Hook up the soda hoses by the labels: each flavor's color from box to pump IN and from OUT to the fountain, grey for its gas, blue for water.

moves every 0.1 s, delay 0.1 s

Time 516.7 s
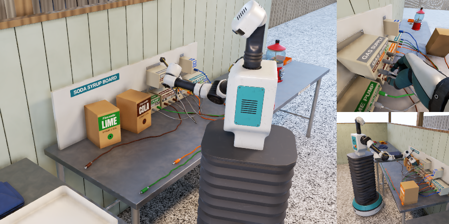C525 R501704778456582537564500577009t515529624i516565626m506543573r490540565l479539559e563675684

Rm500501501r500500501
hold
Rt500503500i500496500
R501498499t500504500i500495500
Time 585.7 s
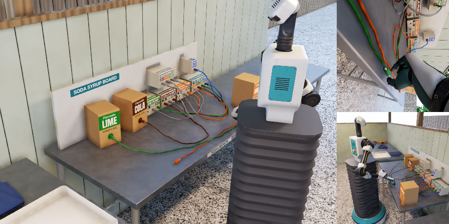C525 R609749750542574552424498565011t515529624i515565626m506543574r490540566l479539560e680682694

R498504499
R496502496
R493501492
R492500490
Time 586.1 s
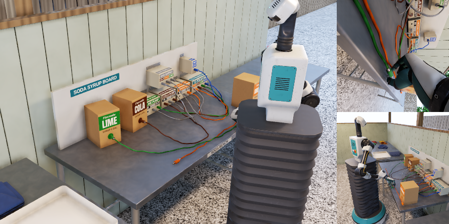C525 R608751748542574552424497565011t515529624i515565626m506543574r490540566l479539560e678685690

R492499491t500499500
R494500494
R497501498
R499501500
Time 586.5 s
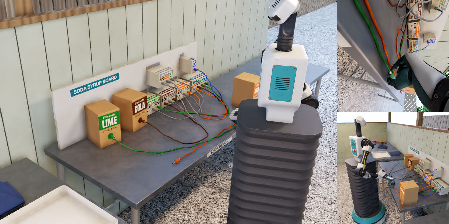C525 R606751746542574552424497565011t514528624i515565626m506543574r490540566l479539560e676687687

hold
Rt502500501i500501500
hold
Rt502505500i501495500
Rt502506500
Rt502506500i501494500
Rt501506500i501492500
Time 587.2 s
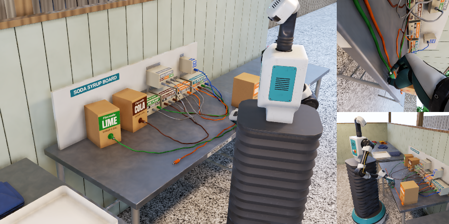C525 R605751746542574552424497565007t514531625i515564626m506543574r490540566l479539560e676687687

Rt501506500i501492500
Rt501504500i501491499
R501501499t502511496i502485495m500500499r500500499l500500499
Rt504522491i505475489m500500497r500500497l500500497
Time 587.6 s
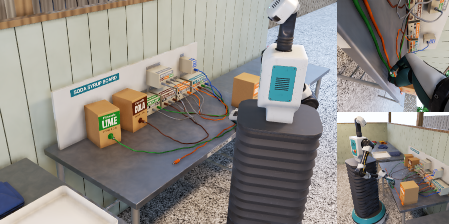C525 R605751746542574552424497565003t514534625i515561627m506543574r490540566l479539560e676687687

Rt505531486i507467483
Ri506468484m500500497r500500497l501500497
Rm500500497r500500497l501501498
Rm500500497l501501498
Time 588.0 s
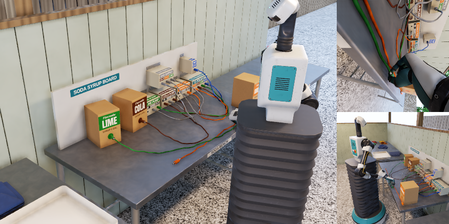C525 R605751746541574553424497565001t514535624i516559626m507544571r490540562l479539556e676687687

Ri506468484m500500497r500500497l500500498
R500498500
R495482502499499499500m500500497r500501497l500500498
R487464504500496499500t504527489i505471487m500500497l500501498
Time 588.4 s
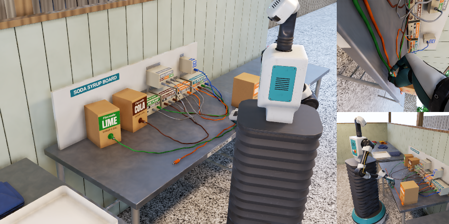C525 R606751746542574552424497565001t514535624i516559626m507544568r491540559l479540554e677686688

R478458507500490499500t502519493i503479491m500500497r500501498l500501498
R471461510500485499500t502515495i502483494m500500497r499501498
R465464510499482499500m500501498l500501499
R463467508499482499500m500501498r499501499
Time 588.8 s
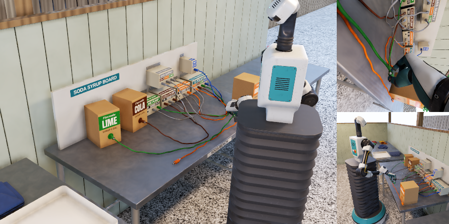C525 R595734750533574558414498551002t514534624i515559626m507544564r490541557l479541552e677681703

R461469504500485499500i503483494r500502499l500501499
R459469500500489499500
R459470496500492500500
R458471493500494500500
